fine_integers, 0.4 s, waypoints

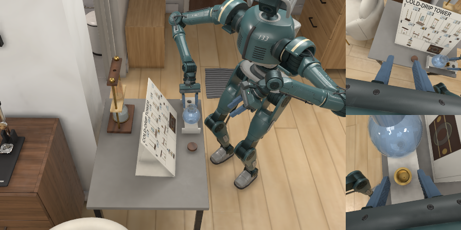R 375 -119 77, 31 50 -81, 85 -53 0, 56. L 477 249 423, 53 -37 -77, -57 -82 0, 39. Base. Camera 1264 866 1450, -41 -53 -74, -80 60 2
37547,-11918,7698,-23886,-13251,-7773,5594,47699,24872,42347,26444,-8360,9631,3883,0,0,0

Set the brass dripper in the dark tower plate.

37918,-11305,6759,-23884,-13253,-7790,5594,47692,24867,42361,26423,-8384,9608,3883,17,21,0
